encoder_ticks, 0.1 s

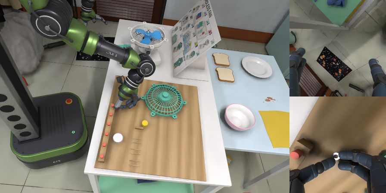R joints 18 16 50 -24 -99 -35, 437 -380 805, 1 0 -100, 94 35 1, 4, tips 0 -13 128, 12 10 130, -12 7 131. L joints 14 1 62 0 -80 1, 420 307 749, 37 11 -92, -89 -25 -39, 126, tips 0 75 145, 12 -74 147, -12 -74 147. Torso joints 806. Base. Camera 258 -885 1578, 28 55 -79, 94 -32 11
2250,2234,2622,1779,922,1647,4,0,-13,128,12,10,130,-12,7,131,2209,2055,2755,2052,1138,2064,126,0,75,145,12,-74,147,-12,-74,147,806,0,0,2048

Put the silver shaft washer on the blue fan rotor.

2250,2235,2617,1780,927,1648,2,0,-11,128,12,8,130,-12,7,130,2208,2054,2756,2051,1137,2065,126,0,75,145,12,-74,147,-12,-74,147,806,0,0,2048
